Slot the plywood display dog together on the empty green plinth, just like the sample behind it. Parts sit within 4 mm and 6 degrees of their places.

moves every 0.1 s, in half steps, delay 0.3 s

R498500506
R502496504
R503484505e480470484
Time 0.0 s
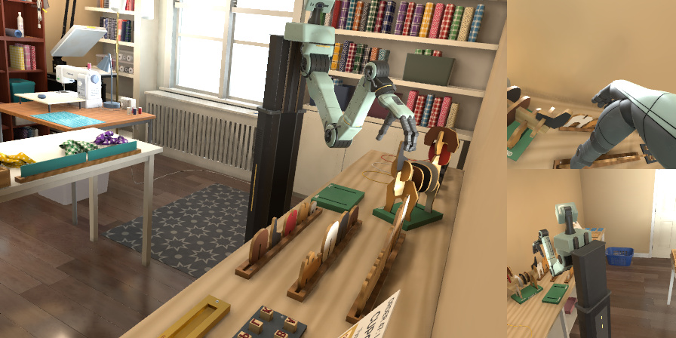C517 R634569596501600499556499417115t519487648i527625649m505626650r484626645e603583669

R502470507e480454487
R501458508e478444485
R501448508e481438479
R501450506e481440479
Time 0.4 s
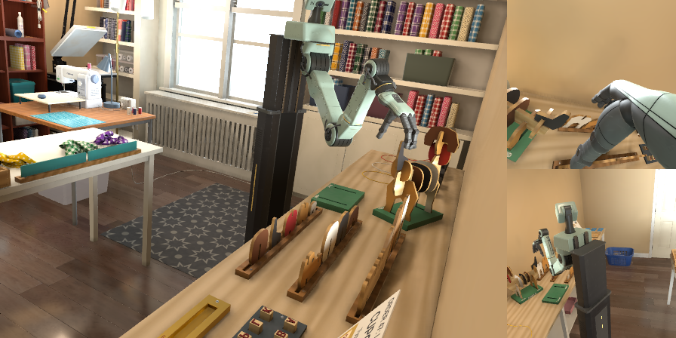C517 R634565596501600499556499417115t519487648i527625649m505626650r484626645e603579669

R501462508e480446484
R500468510e478448485
R500464510e478446485
R500460510e478444482
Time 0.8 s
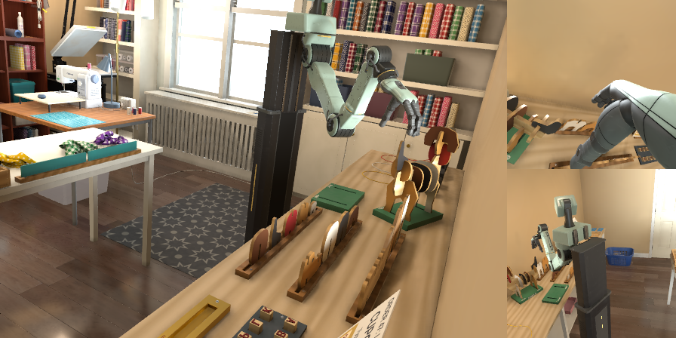C517 R634554596502600499556498417115t519487648i527625649m505626650r484626645e603569668

R500466510e478448485
R500480510e476458491
hold
hold
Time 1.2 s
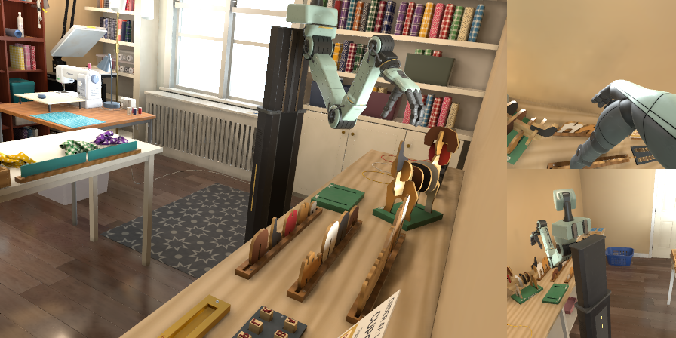C517 R634545596502600499556498417115t519487648i527625649m505626650r484626645e603560669

hold
hold
hold
B500500499
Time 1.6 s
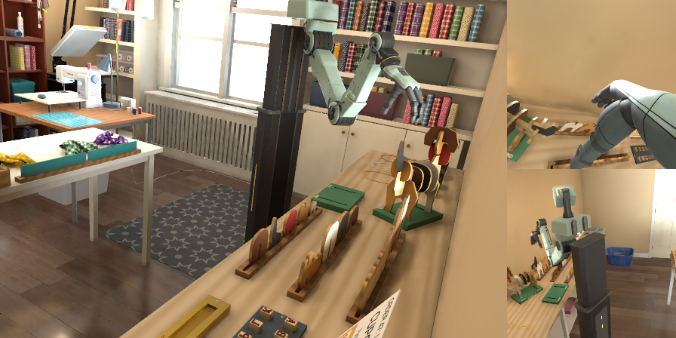C517 R634544596501600499556499417115t519487648i527625649m505626650r484626645e603559670

B497500495
B493500488
B489500479
R495498509 B485500472
B481501465
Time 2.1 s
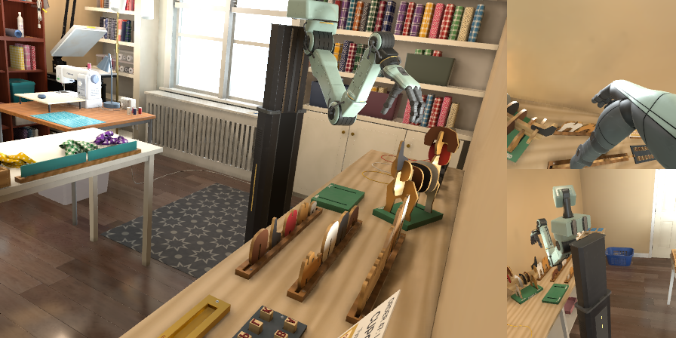C517 R632544596501600499556499417115t519487648i527625649m505626650r484626645e601559670

B477501458
R499500507 B474501453
B472501448
B470502443
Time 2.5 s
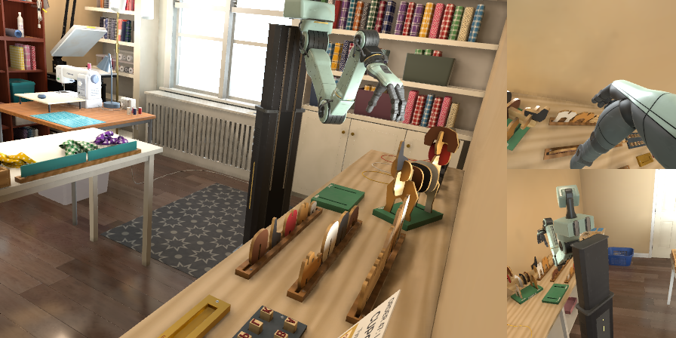C517 R612544597501600499547499412115t519487648i527625649m505626650r484626645e586559674

B467502439
B465502438
R502500507 B464502436
B464502432
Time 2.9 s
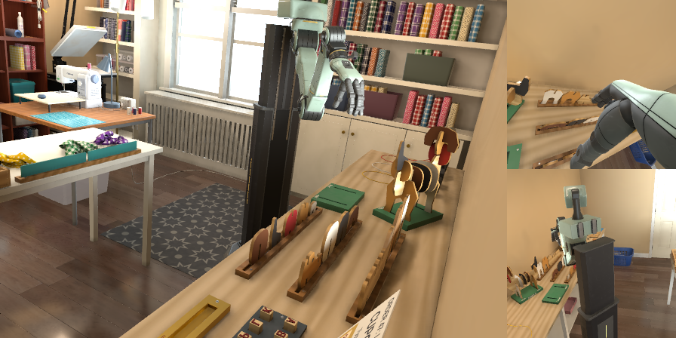C517 R577544603501600499532499405115t519487648i527625649m505626650r484626645e564559684

B463503433
B464503435
R505500507 B465502438
B467502441
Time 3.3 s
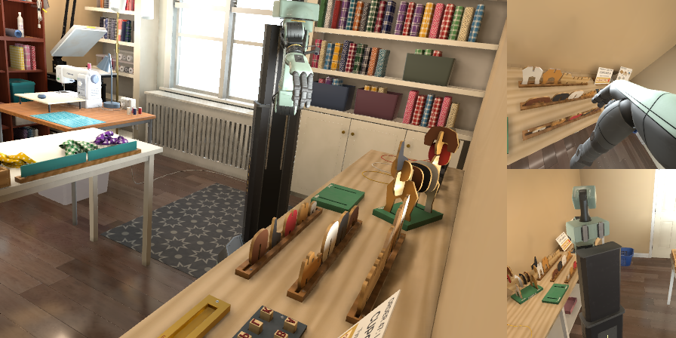C517 R537544618501600499513499401115t519487648i527625649m505626650r484626645e540559701

B468502442
B469502446
B473502453
R462518480500502497500 B478501458
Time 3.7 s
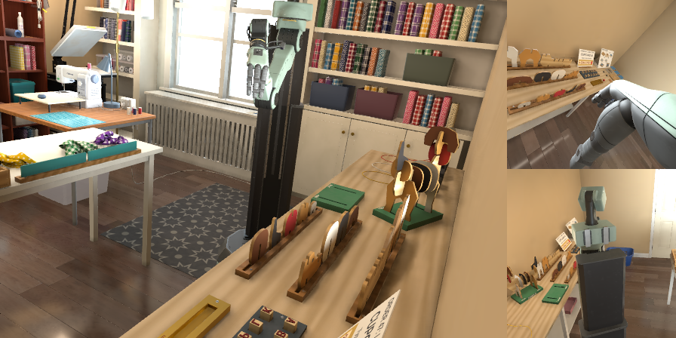C517 R505543643501600499493499400115t519487648i527625649m505626650r484626645e521558720

R474510494 B482501464
B484501469
B487501477
B491501485
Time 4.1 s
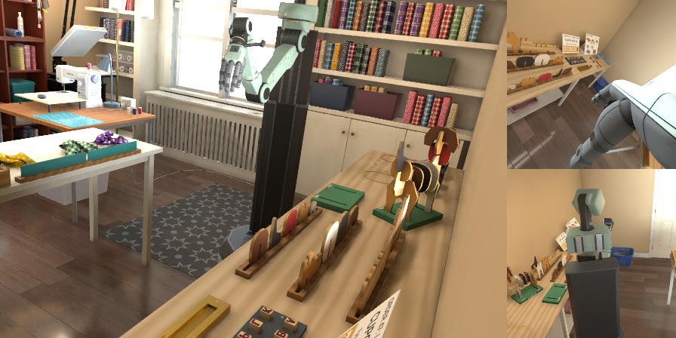C517 R479545660501600499479500402115t519487648i527625649m505626650r484626645e508558737

R505506491 B496501492
B502501495
B509501492
B516500484
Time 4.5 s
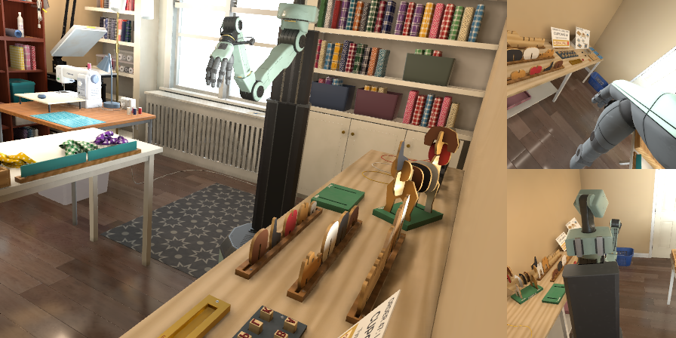C517 R474543672500600498473498404115t519487648i527625649m505626650r484626645e505558743

B523500476
R498502499 B531500470
R493506497 B538499463
B543499456
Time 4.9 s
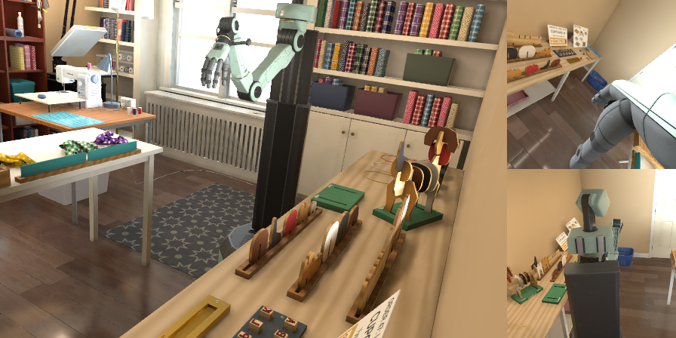C517 R468544669500600498470499405115t519487648i527625649m505626650r484626645e501558739

B548498453
R500502500 B553497449
B558497446
R502502501 B560497446
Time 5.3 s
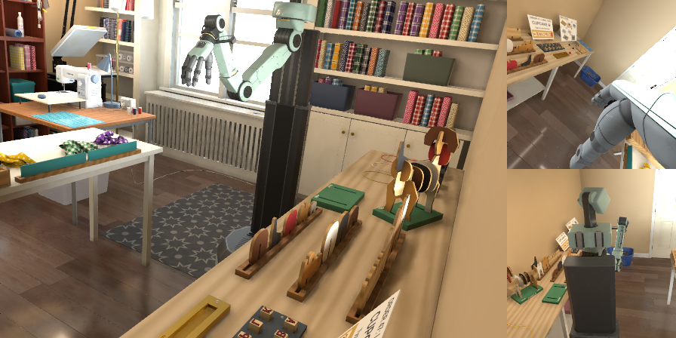C517 R446544663500600499460499408115t519487648i527625649m505626650r484626645e485558729

B562496444
B562496443
B562496445
B560496447
